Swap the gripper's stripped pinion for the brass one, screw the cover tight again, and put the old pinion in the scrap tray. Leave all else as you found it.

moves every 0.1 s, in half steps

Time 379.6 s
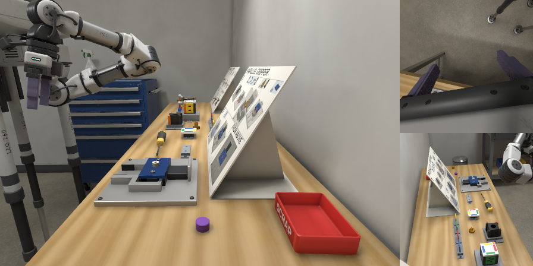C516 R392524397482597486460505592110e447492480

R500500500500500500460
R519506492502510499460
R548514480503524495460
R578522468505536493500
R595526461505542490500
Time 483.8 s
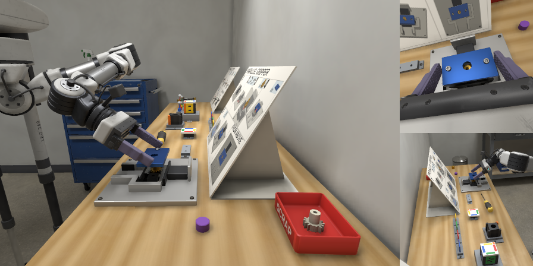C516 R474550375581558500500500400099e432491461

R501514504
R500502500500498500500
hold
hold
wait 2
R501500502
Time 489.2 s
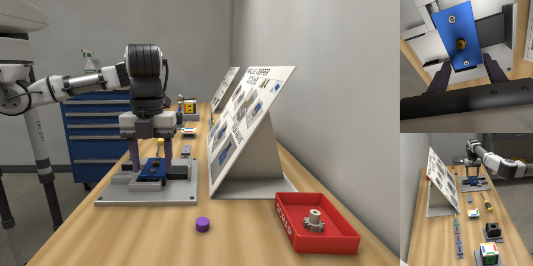C516 R472556366500600500600500495054e440504450

R500500500500500500466
hold
hold
hold
hold
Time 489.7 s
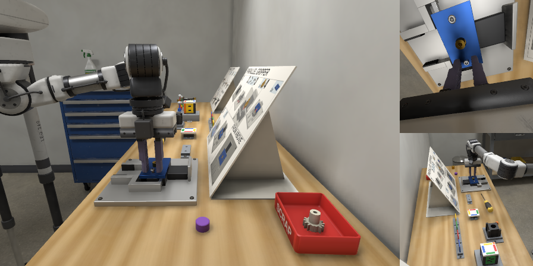C516 R472556366500600500600500495020e440504450

R499502498500500500480
hold
hold
R499502498500508500500
R499504498500550500500
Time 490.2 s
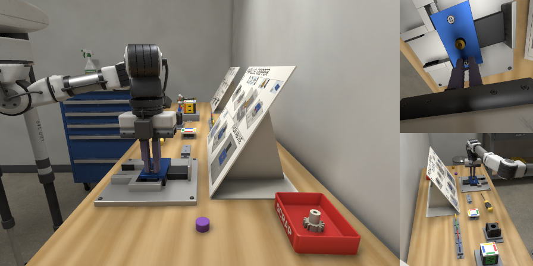C516 R472556366500600500599500490010e440504450

R499504498500594500500
R499504498500616500500
R499504498500620500500
R499504498500620500500
R499504498500620497500
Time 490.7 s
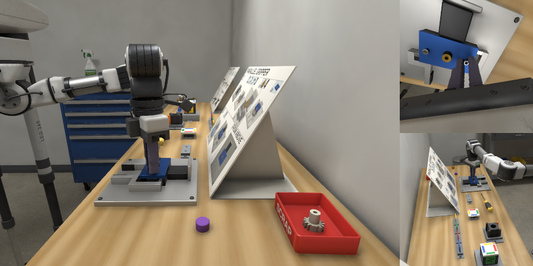C516 R472556366500600500551500414010e441507450

R499504498499620498500e503520500
R499504498500622500500
R499504498500622500500
R499504498500620500500
R499504498500620500500
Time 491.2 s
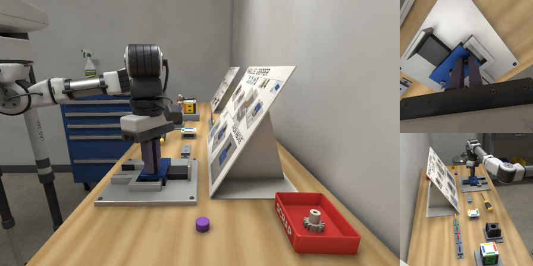C516 R472556366500600500439500421010e441510450

R499504498500620500500
R499504498500622500500
R499504498499622498500e502514499
R499504498499620498500
R499504498502620499500
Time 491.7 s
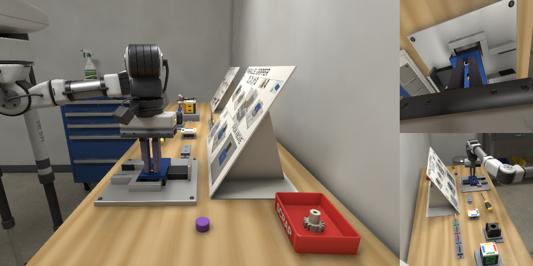C516 R472556366500600500400500507010e441512449

R499504498502622499500
R499504498500622500500
R499504498500620500500
R499504498500620500500e498492504
R499504498500622500500
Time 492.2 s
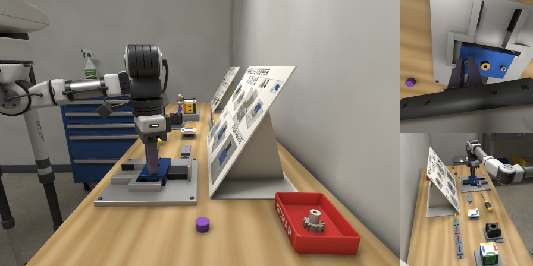C516 R472556366500600500471500596010e441512449

R499504498500622500500
R499504498500620500500
R499504498500620500500
R499504498500620500500
R499504498500614500500
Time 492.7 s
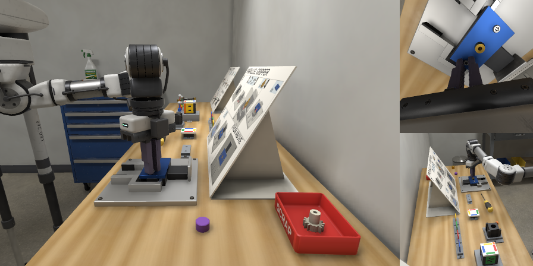C516 R472556366500600500571500571010e441513449

R499504498500572500500
R499504498500528500500
hold
hold
R500500500
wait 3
R500500500500500500510
R500500500500500500507
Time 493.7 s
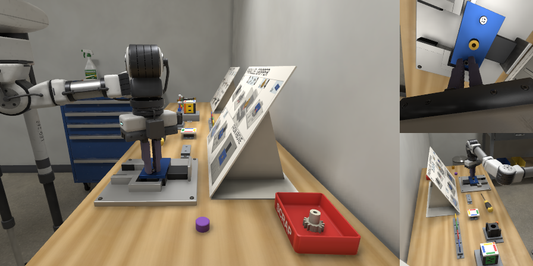C516 R472556366500600500585500553010e441513449

hold
hold
R500500500500496500500
R500502500500460500500
R499504498500416500500
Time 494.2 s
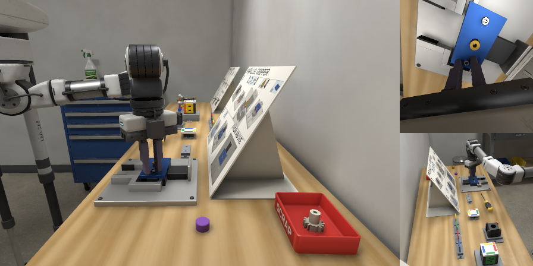C516 R472557365500600500578500562017e441513449

R500504500500388500500
R500500500500382500500
R500500500498380501500
R500500500498380501500
R500500500498380501500e500498500
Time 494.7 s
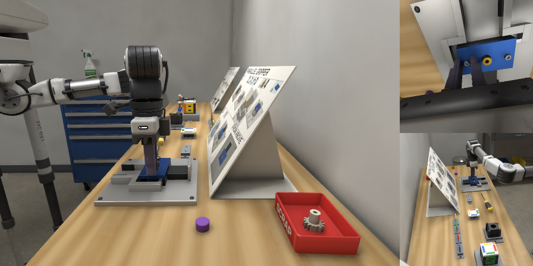C516 R472557365500600500484500599017e441510450

R500500500498382501500
R500500500498382501500
R500500500501380502500
R499500498501380502500
R499498498498380501500
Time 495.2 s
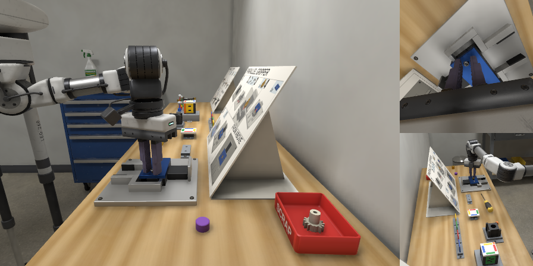C516 R472557365500600501409500542017e441508449

R500498500498380501500
R501500502498380501500e498492501
R500500500500382500500
R500500500500382500500
R499500498498380501500
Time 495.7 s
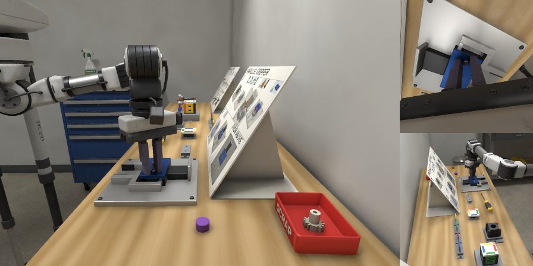C516 R472557365500600500421500439017e440505450

R500500500498380501500
R500500500500380503500
R500498500501382502500e499488496
R500500500500382500500
R500500500500380500500
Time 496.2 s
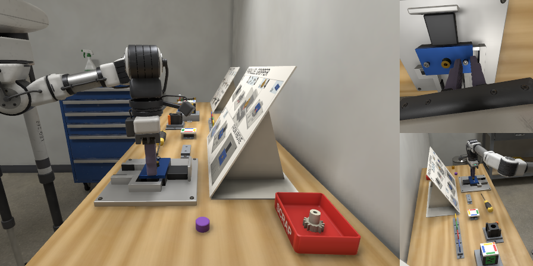C516 R472557365500600500528500404017e440501450

R500500500498380501500
R500500500498380501500
R500500500498380501500
R500498500500384503500
R500500500501420502500
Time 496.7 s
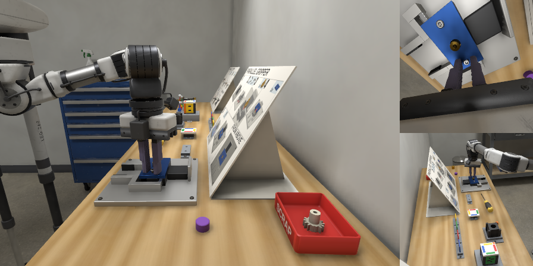C516 R472557365500600500596500470017e438495450

R500500500500466500500
hold
hold
R500500500500502500483
hold
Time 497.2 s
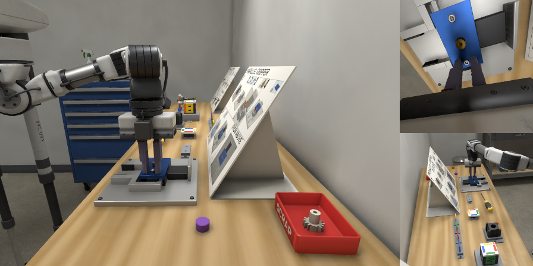C516 R472557366500600500600500495017e438494449

hold
hold
hold
hold
R499500498500502500500
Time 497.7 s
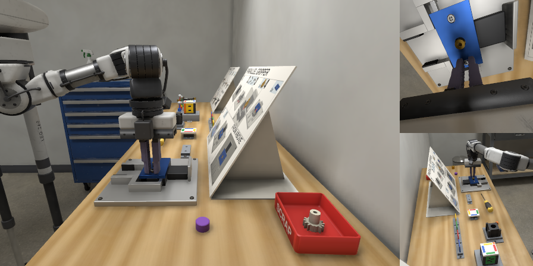C516 R472557366500600500600500495009e438494449

R499500498500538500500e504514499
R499500498500586500500
R499500498502612499500
R500500500502620499500
R500500500500620500500
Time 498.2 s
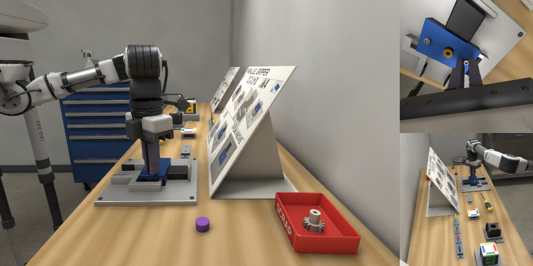C516 R472557366500600500563500422010e439498449

R500500500500620500500
R500500500499620498500
R502500499499620498500
R502500499499618498500
R500500497499618498500
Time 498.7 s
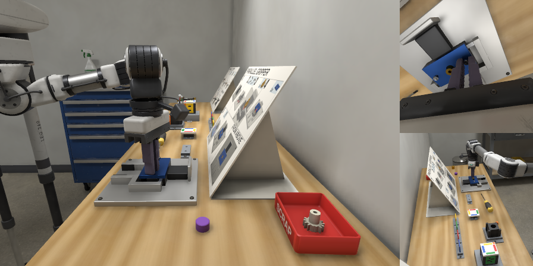C516 R472557366500600500461500408010e440503450

R500500497499620498500e504522499
R500500497499620498500
R500500497499620498500
R500500497500620497500
R500500497500620497500
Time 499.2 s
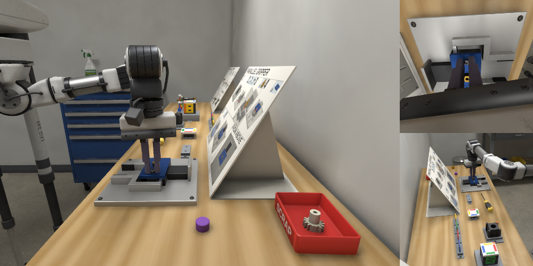C516 R472557366500600501400500493010e441507450

R500500497500620500500
R499500496500620500500
R499500496499620498500
R497500497499620498500
R497500497500620500500
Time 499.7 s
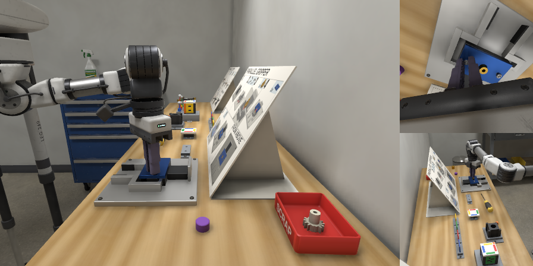C516 R472557366500600500448500585010e441509450

R497500497500620500500
R497502497500620500500
R497502497500620500500e502514499
R497502500500620500500
R497502500500620500500
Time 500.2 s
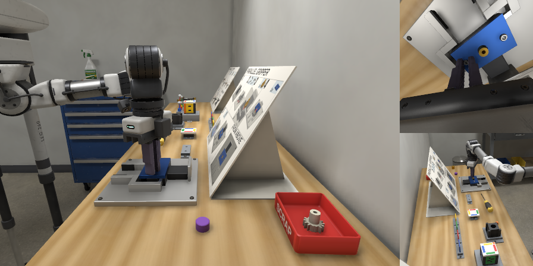C516 R472557365500600500542500591010e441512449

R497502500500616500500
R497502500500580500500
R497502500500534500500
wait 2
R498502501500498500510
R498502501500498500507
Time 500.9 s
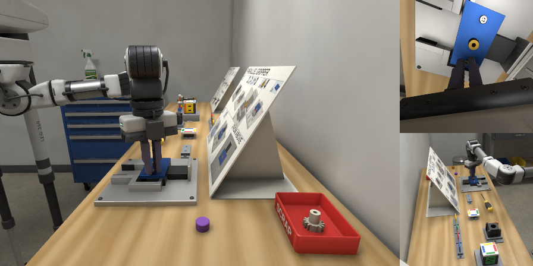C516 R472557365500600500585500553010e441513449

hold
hold
hold
R500500500
R500500500501498502500
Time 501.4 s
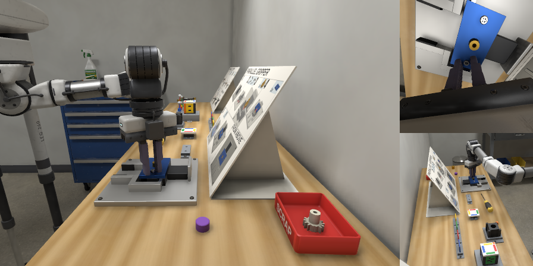C516 R472557365500600500584500554017e441513450

R500500500501462502500
R500500500500414500500e500498500
R500500500500386500500
R500500500498382501500
R500500500498382501500
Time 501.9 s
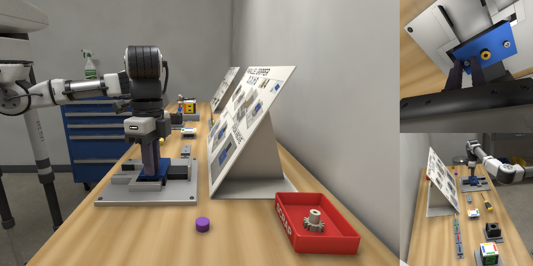C516 R472557365500600500517500599017e441512449

R500500500498380501500
R500500500500380500500e500496500
R500500500501380502500
R499500498498380501500
R500500500498380501500
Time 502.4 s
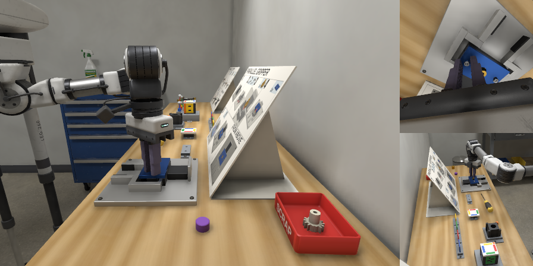C516 R472557365500600500420500560017e441510449

R500498500498382501500
R500498500498382501500
R500500500500380500500
R500500500501380502500
R499500498498380501500e500494497
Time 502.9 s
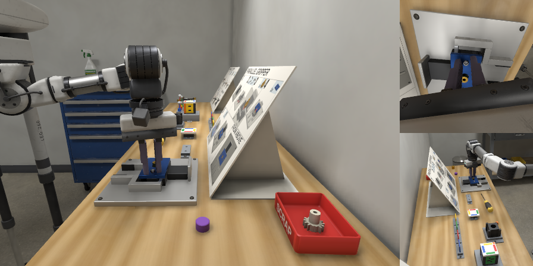C516 R472557366500600501405500467017e441506450

R500500500498380501500
R500500500498380501500
R500498500500382500500
R500500500500382500500
R500500500498380501500
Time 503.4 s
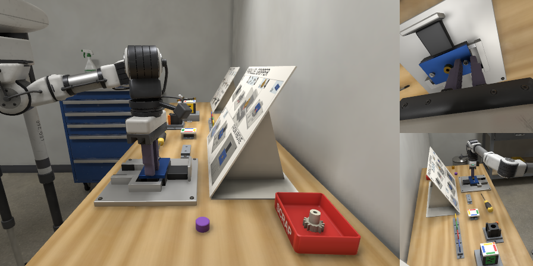C516 R472557365500600500496500400017e440503450

R500500500498380501500
R500500500500380503500
R500500500500380503500
R500498500501382502500e497486497
R500500500500382500500
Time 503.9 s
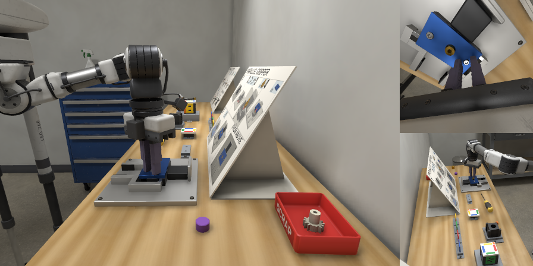C516 R472557366500600500587500450017e439498450

R499500498500384500500
R500500500500420500500
R500500500500466500500
hold
hold
R500498500498500501483
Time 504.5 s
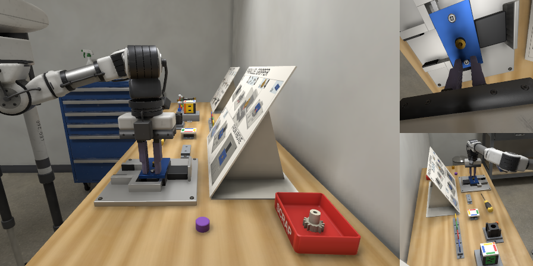C516 R472557365500600500600500495017e438495449

hold
R500500500500500500500
hold
hold
hold
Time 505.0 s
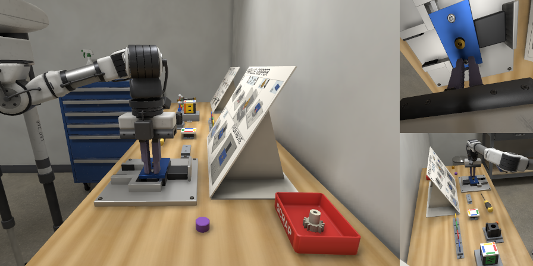C516 R472557365500600500600500495010e438495450

R499500498500504500500
R499500498500540500500
R498500501500586500500
R500500500500612500500
R500500500502618499500
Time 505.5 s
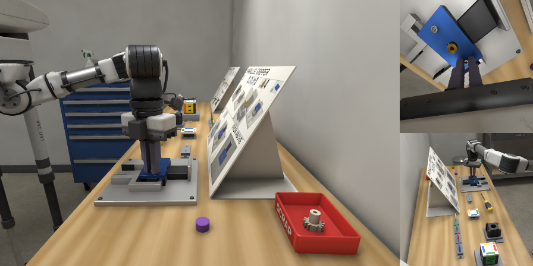C516 R472557365500600500585500447009e439498450

R500500500502618499500
R500500500500620500500
R500500500499620498500
R502500499499620498500
R502500499499620498500e506526498
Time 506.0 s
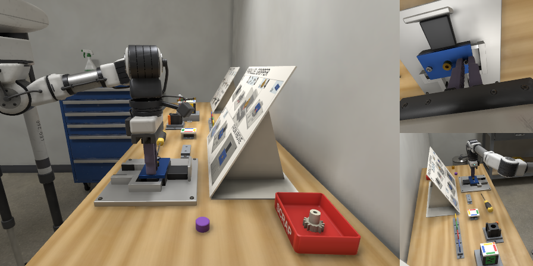C516 R472557366500600500492500400009e440502450

R502500499499620498500
R502500499499618498500
R500500497499618498500
R500500497500620497500
R500500497499620498500
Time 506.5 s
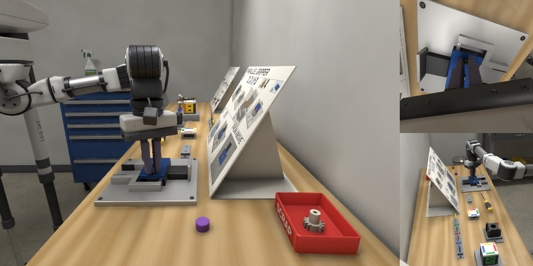C516 R472557366500600501408500461009e441507450

R500500497499620498500
R499500496499620498500
R499500496499620498500
R499500496500620500500
R497500497500620500500
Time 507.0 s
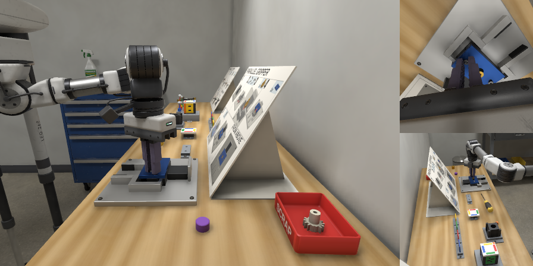C516 R472557366500600500423500564009e441509450

R497500497499620498500
R497500497500620500500
R497502497500620500500
R496502498500620500500e502514499
R496502498500620500500
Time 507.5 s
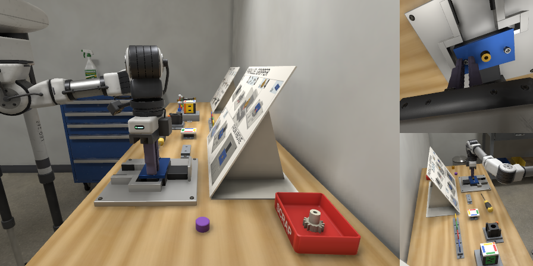C516 R472557366500600500521500598009e441512449

R497502500500620500500
R497502500500616500500
R497502500500580500500
R497502500500534500500
hold
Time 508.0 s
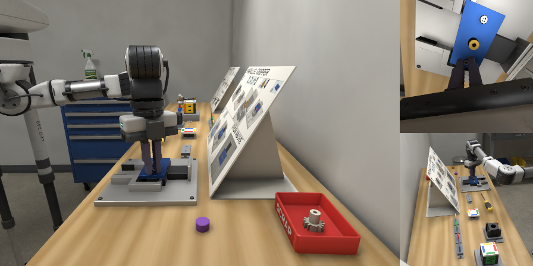C516 R472557365500600500585500553009e441513449

hold
R498502501500500500510
R498502501501500502508
hold
hold
hold
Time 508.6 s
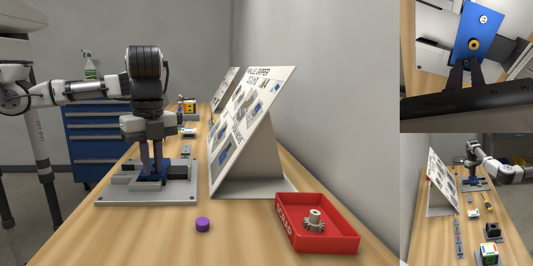C516 R472557365500600500585500553017e441513449

hold
R500500500500496500500
R500500500500460500500
R500500500500414500500
R500500500500388500500e500500500
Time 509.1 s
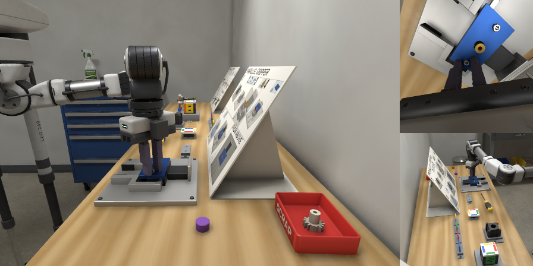C516 R472557365500600500557500582017e441512449

R500500500498382501500
R500500500498380501500
R498500501500380503500
R499500498500380503500
R500500500500380500500
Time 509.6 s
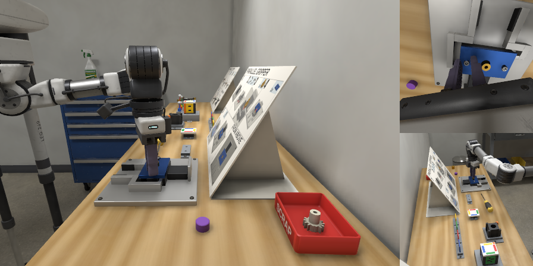C516 R472557365500600500453500588017e441511449

R500500500500380500500
R500498500498382501500
R500498500498382501500e500496500
R500500500500380500500
R500500500500380500500
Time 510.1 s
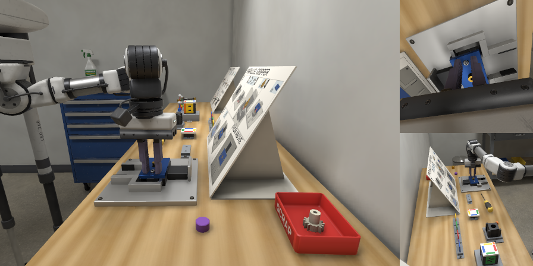C516 R472557366500600500400500499017e441509450

R500500500498380501500
R500500500498380501500
R500500500500380503500
R499498498498382501500
R500500500500382500500e499490498
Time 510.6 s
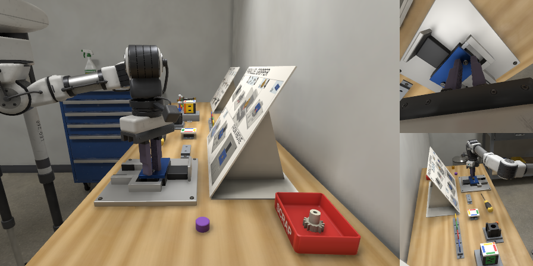C516 R472557365500600500454500411017e440504450

R500500500501380502500
R502500499498380501500
R500498500498380501500
R500500500500380500500
R500500500501382502500
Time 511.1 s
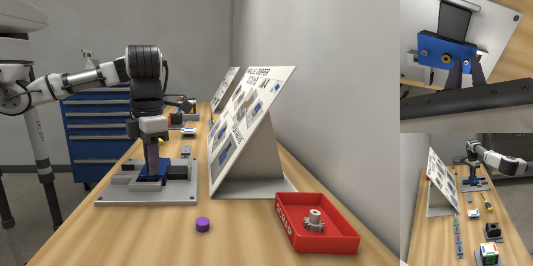C516 R472557366500600500549500413017e439500450

R499500498498382501500
R500500500498380501500e496484501
R500500500498384501500
R500500500501420502500
R500500500501466502500
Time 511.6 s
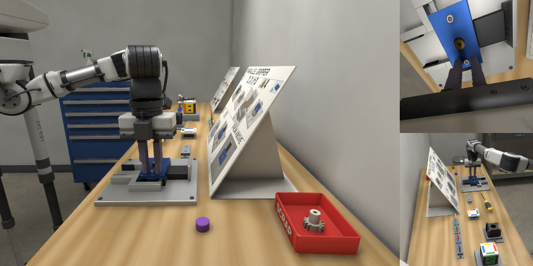C516 R472557365500600500600500492017e438496449

hold
hold
R500500500500500500482
hold
hold
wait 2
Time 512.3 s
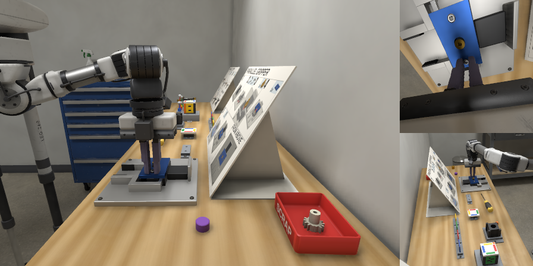C516 R472557365500600500600500495010e438495449

hold
R498500501500518500500
R498500501500564500500
R498500501500602500500
R500500500500616497500
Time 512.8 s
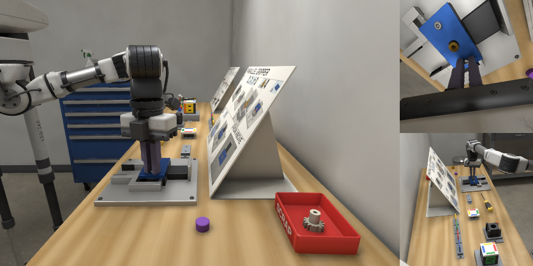C516 R472557365500600500590500456009e439497450

R500500500500618497500
R500500500499620498500e505526503
R500500500500620500500
R502500499500620500500
R502500499499620498500
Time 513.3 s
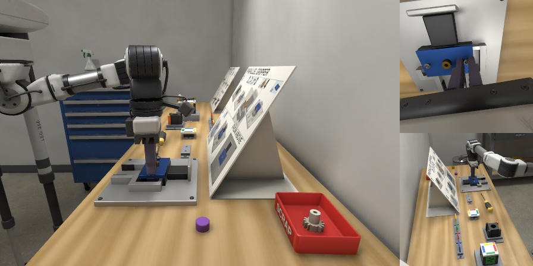C516 R472557366499600500503500400009e440503450

R502500499499620498500
R502500499499618498500
R500500497499618498500
R500500497499620498500
R500500497499620498500
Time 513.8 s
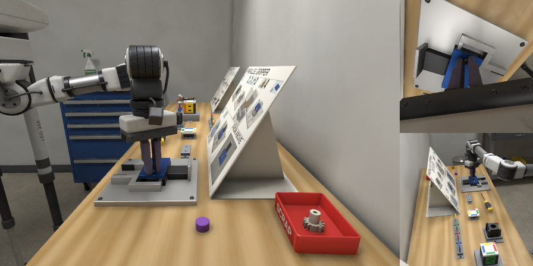C516 R472557366499600501413500451009e441506450

R500500497499620498500
R500500497499620498500
R499500496499620498500e503518497
R499500496499620498500
R499500496499620498500
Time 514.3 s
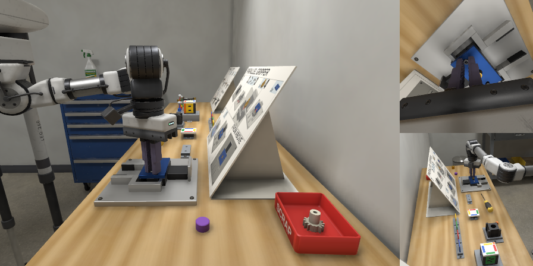C516 R472557366500600501416500555009e441510450

R497500497499620498500
R497500497499620498500
R497500497500620500500
R496500498500620500500
R496500498500620500500
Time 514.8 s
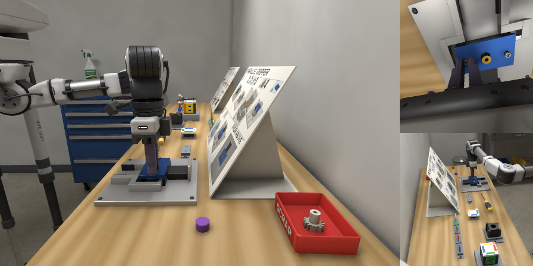C516 R473557366500600500499500600009e441512450

R496500498502620499500
R497500500502620499500e502510496
R497500500500602500500
R497500500500556500500
R497500500500518500500
